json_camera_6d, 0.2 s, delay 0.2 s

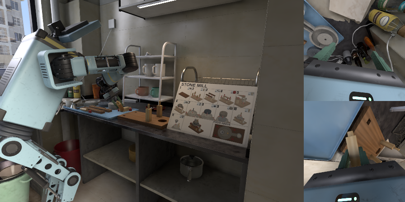R -223 34 1257, 57 82 2, 81 -56 19, 27. L -705 -256 1696, 17 82 55, -14 -53 83, 110. Base. Camera 363, 1 -98 -19
{"right": {"position": [-0.223, 0.034, 1.257], "rotation": [-0.167, 0.085, 0.982, 0.808, -0.559, 0.186], "gripper": 0.027}, "left": {"position": [-0.705, -0.256, 1.696], "rotation": [-0.976, 0.216, -0.022, -0.137, -0.533, 0.835], "gripper": 0.110}, "base": [0.000, 0.000, 0.000]}

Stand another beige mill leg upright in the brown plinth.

{"right": {"position": [-0.213, 0.034, 1.246], "rotation": [-0.273, 0.357, 0.894, 0.737, -0.520, 0.432], "gripper": 0.000}, "left": {"position": [-0.705, -0.255, 1.696], "rotation": [-0.977, 0.214, -0.023, -0.136, -0.531, 0.836], "gripper": 0.110}, "base": [0.000, 0.000, 0.000]}
